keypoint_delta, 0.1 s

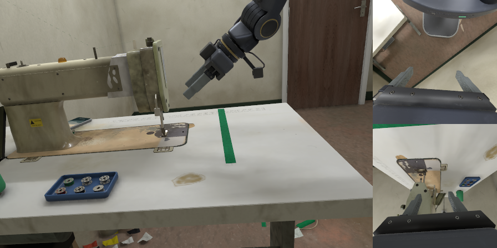R -7 154 673, -76 63 12, -7 10 -99, 68. L 279 27 118, 0 100 0, 67 0 -74, 110. Camera 305, -4 35 94, 99 11 0

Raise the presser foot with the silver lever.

R501494498493503486496490485 L500500500500500500500499500
